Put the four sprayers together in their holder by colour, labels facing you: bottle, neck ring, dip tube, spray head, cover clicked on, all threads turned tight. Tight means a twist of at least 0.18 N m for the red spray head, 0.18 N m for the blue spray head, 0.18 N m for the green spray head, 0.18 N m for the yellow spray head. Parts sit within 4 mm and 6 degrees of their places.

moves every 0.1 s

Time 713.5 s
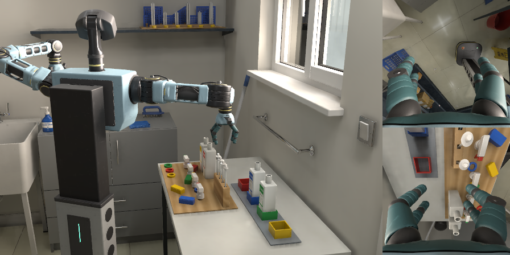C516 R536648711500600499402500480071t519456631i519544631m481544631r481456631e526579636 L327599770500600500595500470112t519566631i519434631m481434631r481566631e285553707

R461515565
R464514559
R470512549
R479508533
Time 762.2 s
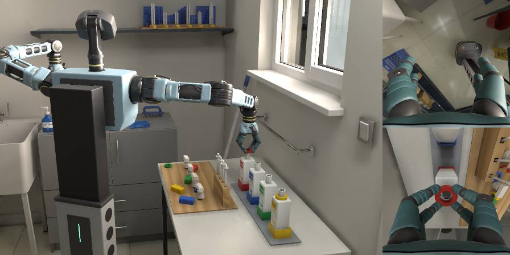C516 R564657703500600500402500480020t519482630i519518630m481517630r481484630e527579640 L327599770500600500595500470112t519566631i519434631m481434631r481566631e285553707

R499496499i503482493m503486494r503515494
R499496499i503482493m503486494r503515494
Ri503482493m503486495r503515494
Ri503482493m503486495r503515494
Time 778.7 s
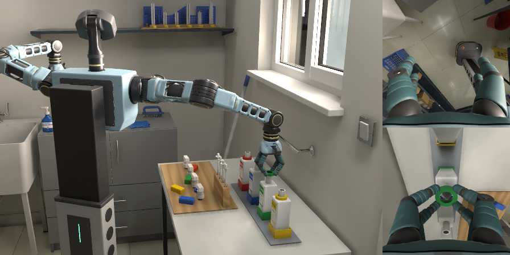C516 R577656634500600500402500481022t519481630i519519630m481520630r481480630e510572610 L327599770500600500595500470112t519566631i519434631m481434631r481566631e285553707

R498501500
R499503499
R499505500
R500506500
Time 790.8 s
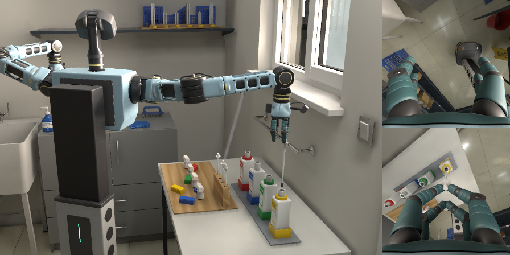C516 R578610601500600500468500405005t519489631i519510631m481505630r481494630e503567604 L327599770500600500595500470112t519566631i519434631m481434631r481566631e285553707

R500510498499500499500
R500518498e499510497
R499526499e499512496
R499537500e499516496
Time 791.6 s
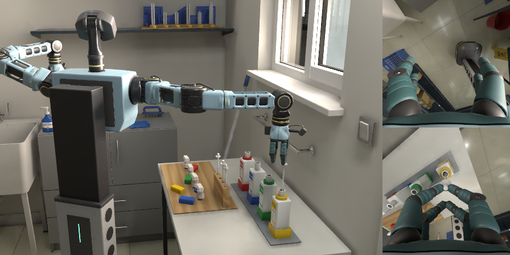C516 R579633601501600499468499405005t519489631i519510631m481505630r481494630e502576602 L327599770500600500595500470112t519566631i519434631m481434631r481566631e285554707

R499556501e504523502
R499550501500500500500
R499542500
R499529500
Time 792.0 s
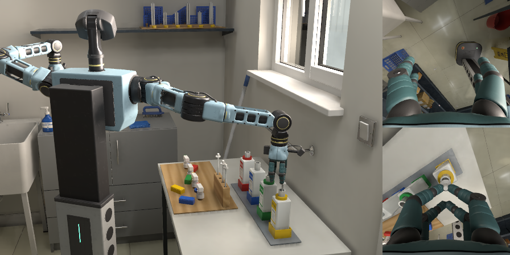C516 R579651601500600499468499405005t519489631i519510631m481505630r481494630e503583603 L327599770500600500595500470112t519566631i519434631m481434631r481566631e285554707

R499518500i500477488m500482489
R499508500t499510495i500484491m500488493r500512493
Rt499501499i500497498m500502499r500499499
Rt500495501i500506500m500511501r500490501
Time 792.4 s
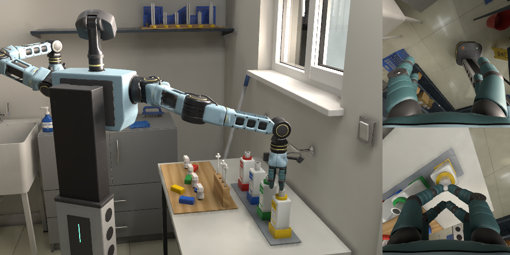C516 R578656601501600499468499405005t518488630i519510631m481506630r481494630e503585604 L327599770500600500595500470112t519566631i519434631m481434631r481566631e285554707

Rt500494501i500508500m500512501r500489501
Rt500494500i500508500
Rt500497500i500504500m500505501r500495501
hold
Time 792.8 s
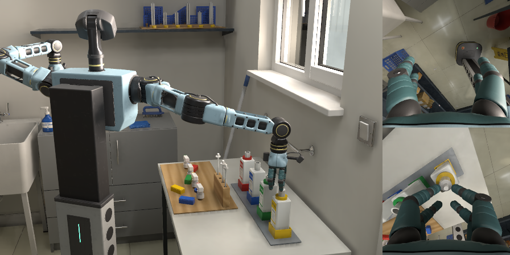C516 R578656601501600499468499405019t518482631i519517631m481516631r481484631e503585604 L327599770500600500595500470112t519566631i519434631m481434631r481566631e285554707

Rt500501500
hold
hold
hold
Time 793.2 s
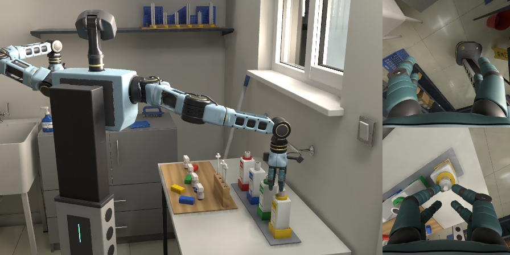C516 R578656601501600499468499405018t519483631i519518631m481517631r481483631e503585604 L327599770500600500595500470112t519566631i519434631m481434631r481566631e285554707

hold
hold
hold
hold
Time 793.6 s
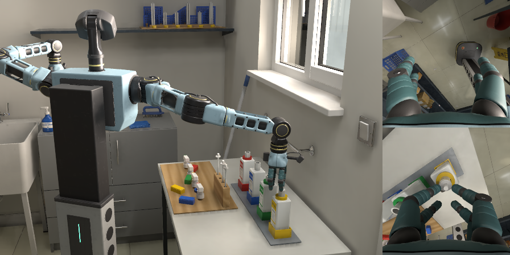C516 R578656601501600499468499405018t519483631i519518631m481517631r481483631e503585604 L327599770500600500595500470112t519566631i519434631m481434631r481566631e285554707

hold
hold
hold
hold
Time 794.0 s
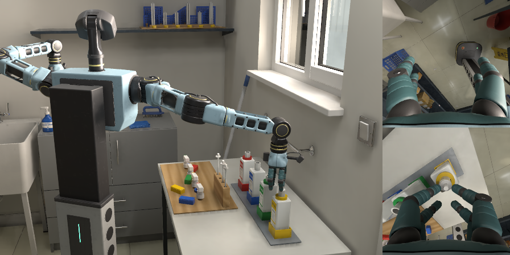C516 R578656601501600499468499405018t519483631i519518631m481517631r481483631e503585604 L327599770500600500595500470112t519566631i519434631m481434631r481566631e285554707

hold
hold
hold
hold
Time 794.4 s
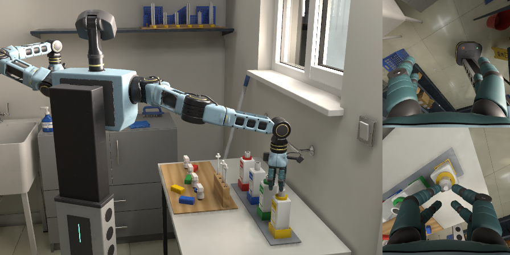C516 R578656601501600499468499405018t519483631i519518631m481517631r481483631e503585604 L327599770500600500595500470112t519566631i519434631m481434631r481566631e285554707

hold
hold
hold
hold
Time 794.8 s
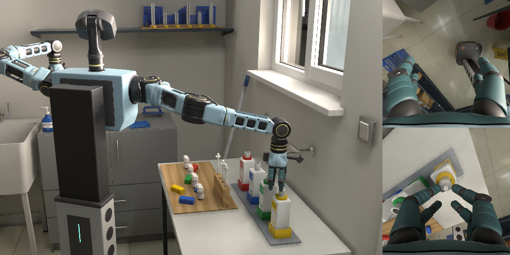C516 R578656601501600499468499405018t519483631i519518631m481517631r481483631e503585604 L327599770500600500595500470112t519566631i519434631m481434631r481566631e285554707

hold
hold
hold
R499488501
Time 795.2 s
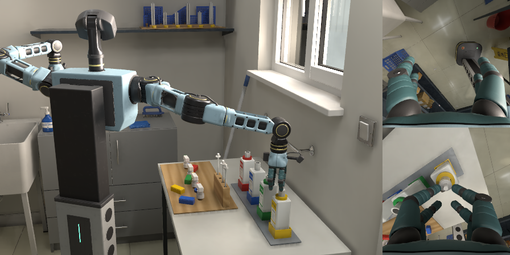C516 R578656601501600499468499405018t519483631i519518631m481517631r481483631e503585604 L327599770500600500595500470112t519566631i519434631m481434631r481566631e285554707

R497476504t500498500i500502500m500502500r500498500
R490462512
R482456523e481483485
R471460538
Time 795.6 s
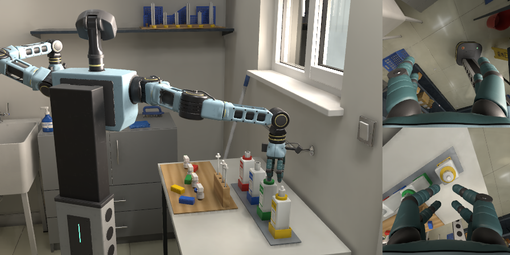C516 R576646604501600499468499405022t519481631i519519631m481519631r481481631e500580601 L327599770500600500595500470112t519566631i519434631m481434631r481566631e285554707

R462470551
R456484560e477492486
R453495565501500501500e482497490
R452505567e489501494
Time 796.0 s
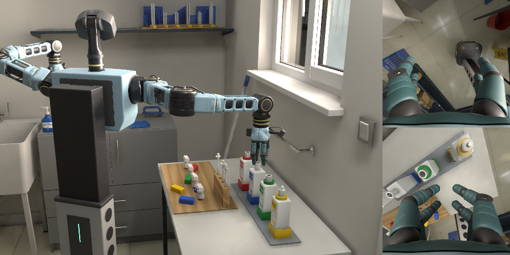C516 R563638623502600498468499405022t519481631i519519631m481519631r481481631e492576596 L327599770500600500595500470112t519566631i519434631m481434631r481566631e285554707

R451511567e494501497
R451515566e501503500
R451516566e507504504
R452517566502500502500
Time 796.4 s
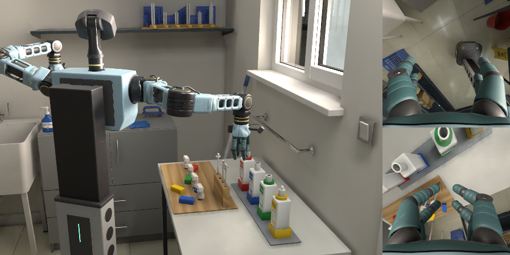C516 R547642645502600498468499405022t519481631i519519631m481519631r481481631e491577595 L327599770500600500595500470112t519566631i519434631m481434631r481566631e285554707

R453517565
R458515557
R465512547e523503514
R474509534e519504513
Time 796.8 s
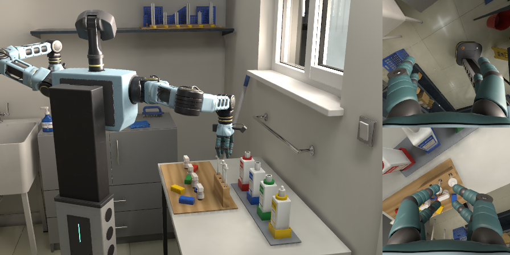C516 R533648666501600499468499405022t519481631i519519631m481519631r481481631e498577600 L327599770500600500595500470112t519566631i519434631m481434631r481566631e285554707

R483506523e515504510
R490506512e507504507
R496506505
R498505501
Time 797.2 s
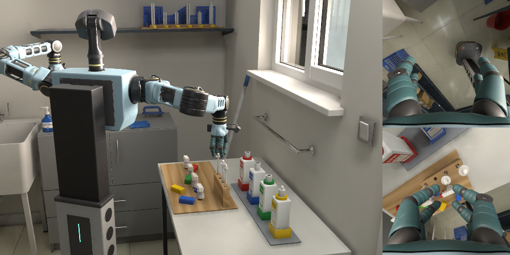C516 R529650672500600500468500405022t519481631i519519631m481519631r481481631e502578602 L327599770500600500595500470112t519566631i519434631m481434631r481566631e285554707

R500504500
hold
R500502500
hold
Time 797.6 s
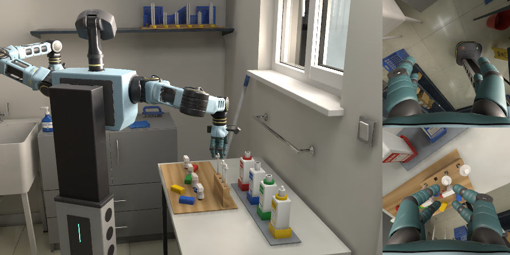C516 R529651672500600500468500405022t519481631i519519631m481519631r481481631e502578602 L327599770500600500595500470112t519566631i519434631m481434631r481566631e285554707

hold
hold
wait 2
R500506499
R500512498
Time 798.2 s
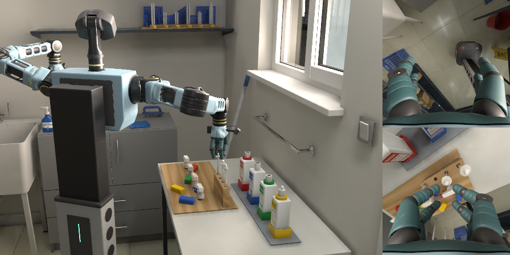C516 R529652672500600500468500405022t519481631i519519631m481519631r481481631e502578603 L327599770500600500595500470112t519566631i519434631m481434631r481566631e285554707

R500518498
R500518499
hold
R500506500
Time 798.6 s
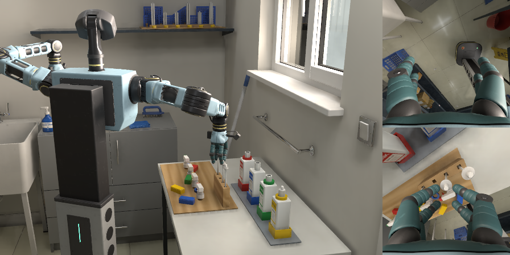C516 R529657672500600500468500405022t519481631i519519631m481519631r481481631e504578604 L327599770500600500595500470112t519566631i519434631m481434631r481566631e285554707

hold
Rt500504500i500495500m500494500r500505500
R499500499
Rt500504500m500494500r500505500
